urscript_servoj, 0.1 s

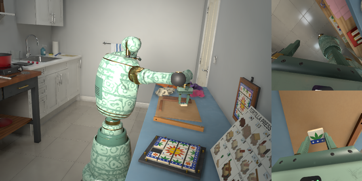R joints 124 72 -114 120 -117 102 123, 433 -341 71, 1 0 -100, -95 32 -1, 49. L joints 118 86 -80 138 161 -134 106, 320 340 166, 0 0 -100, 0 -100 0, 110. Torso joints 248. Base. Camera -612 -1573 569, 44 86 -26, 90 -44 7
servoj([2.1700, 1.2496, -1.9810, 2.0869, -2.0379, 1.7781, 2.1525]) # right
rq_move(142) # right
servoj([2.0598, 1.4942, -1.4021, 2.4123, 2.8019, -2.3444, 1.8431]) # left
rq_move(0) # left
set_torso([0.248])
set_base([0.000, 0.000, 0.0000])

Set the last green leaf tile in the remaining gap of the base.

servoj([2.2274, 1.4356, -2.0076, 2.1773, -2.1135, 1.8710, 1.9540]) # right
rq_move(164) # right
servoj([2.0601, 1.4938, -1.4021, 2.4129, 2.8020, -2.3455, 1.8446]) # left
set_base([0.000, 0.000, -0.0002])
